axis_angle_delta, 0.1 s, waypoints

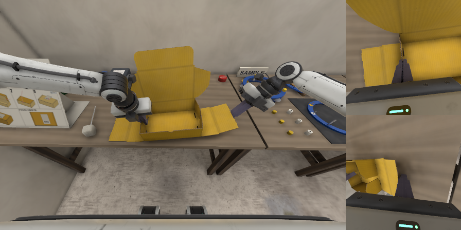R 499 -265 816, -3 49 -87, -22 -85 -47, 0. L 473 131 819, 31 -6 -95, 6 -99 9, 2. Base. Head 0 49. Camera 147 -1 1240, 66 0 -75, 0 -100 0

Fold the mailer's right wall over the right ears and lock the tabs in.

right position: 0.0 1.1 1.1; rotation: -0.33 -0.40 0.86 4.8; gripper: 0.0
left position: 0.1 -0.1 -0.5; rotation: 0.99 -0.04 0.15 2.0; gripper: 0.0
base: 0.0 0.0 0.0
head: 0.2 -0.1
